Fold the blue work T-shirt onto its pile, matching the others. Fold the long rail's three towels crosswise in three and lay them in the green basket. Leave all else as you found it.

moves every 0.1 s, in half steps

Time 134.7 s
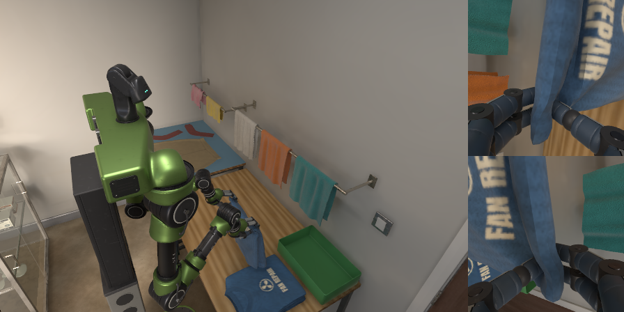C532 R535741469567554551547416526004t500491642i512512646m488512646e453729389 L510741514579554530452584474005t500510642i512487646m488488646e395729495

B483440500
B483443500
B484447500
B486452500
B488457500
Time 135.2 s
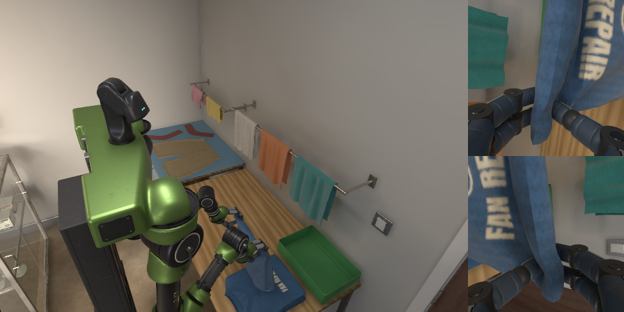C532 R541741439567554551547416526004t500491642i512512646m488512646e460729358 L517741484579554530453584474005t500510642i512487646m488488646e401729464

B490463501
B491469501
B493475500
B494481499
B496488500
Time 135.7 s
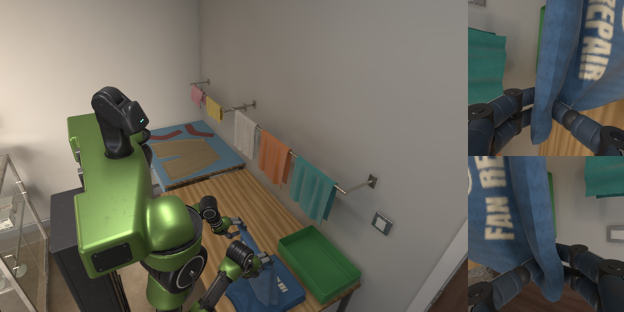C532 R545741426567554551547416526004t500491642i512512646m488512646e464729342 L520741470579554530453584474005t500510642i512487646m488488646e405729448

B498495500
hold
hold
hold
hold
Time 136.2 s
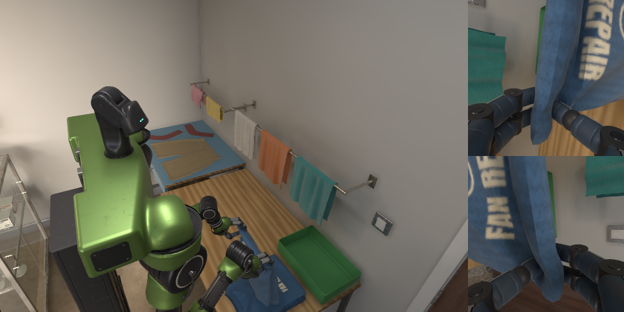C532 R544741425567554551547416527004t500491642i512512646m488512646e464729340 L520741470579554530453584473005t500510642i512487646m488488646e405729447

hold
hold
hold
hold
hold
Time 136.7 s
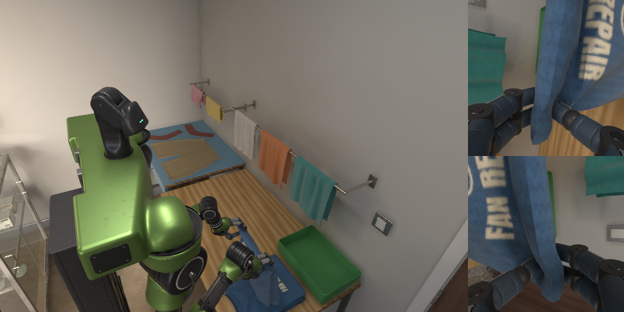C532 R545741425567554551547416526004t500491642i512512646m488512646e464729340 L520741469579554530453584474005t500510642i512487646m488488646e405729446

hold
hold
hold
hold
hold
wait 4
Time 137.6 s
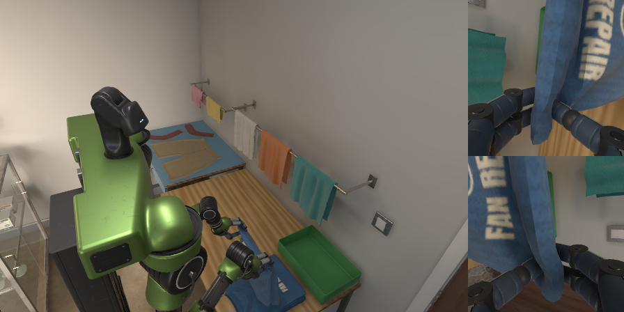C532 R545741425567554551547416526004t500491642i512512646m488512646e464729340 L520741470579554530453584474005t500510642i512487646m488488646e405729446

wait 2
R492498494 L492498494
R485498489 L485498489
R478496485501500499500 L478496485501500499500
R474496483 L474496483
R468496480 L468496480
